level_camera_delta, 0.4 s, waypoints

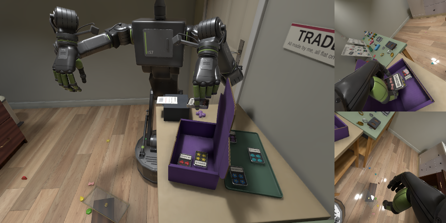R -336 267 576, 3 97 24, -13 24 -96, 36, tips 15 21 124, 21 72 125, 4 72 125, -12 73 122, -28 75 109. L 100 270 450, 2 100 -1, 21 0 98, 26, tips 15 -18 124, 15 -72 125, 6 -45 63, -10 -43 56, -22 -42 51. Base. Camera 481, 0 56 83, 100 0 0

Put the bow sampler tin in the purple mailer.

R500500500500500500501t500500500i500500500m500500500r500499500l500500500 L494630502500501499485t501482496i502518496r500500500l500500500 B500500500
